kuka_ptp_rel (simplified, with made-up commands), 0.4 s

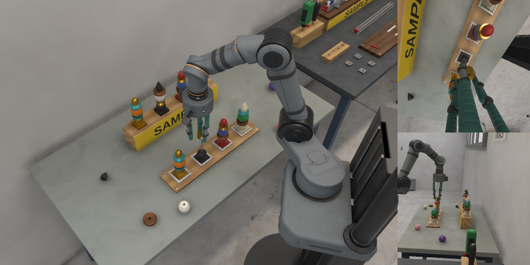R joints 54 -54 15 111 -17 64 41, 468 -128 1010, 0 0 -100, -85 -52 0, 40. Torso joints 767. Base. Camera 276 707 2027, 14 -63 -76, -98 -22 0

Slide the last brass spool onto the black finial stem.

PTP_REL {A1 0.57, A2 -0.57, A3 0.66, A4 1.85, A5 1.28, A6 -3.64, A7 1.03}
GRIP(34.7)
